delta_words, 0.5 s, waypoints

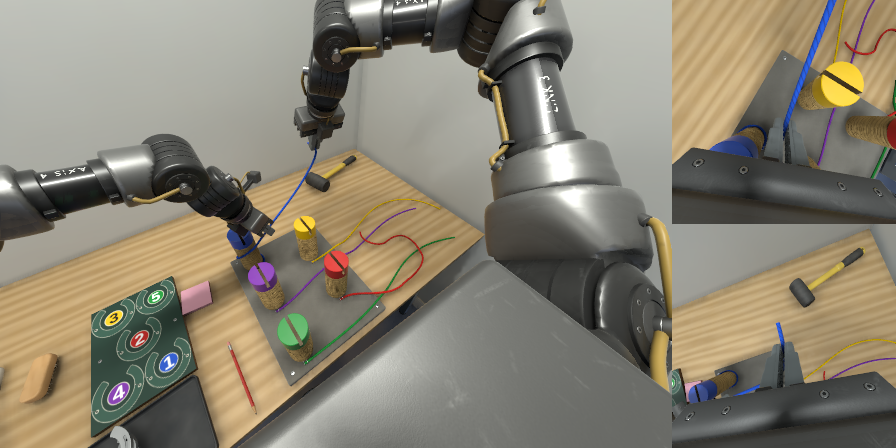R -60 314 580, -21 90 39, 88 0 48, 4. L -184 461 394, 24 91 33, 81 0 -59, 5. Base. Camera 1428, 0 74 67, 100 0 0

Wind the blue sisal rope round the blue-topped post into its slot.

R left 76 down 13 away 23 tipaway 3 ccw 5 tipleft 2 close 4 L left 8 up 10 near 23 tipnear 1 ccw 21 open 1 B500500500
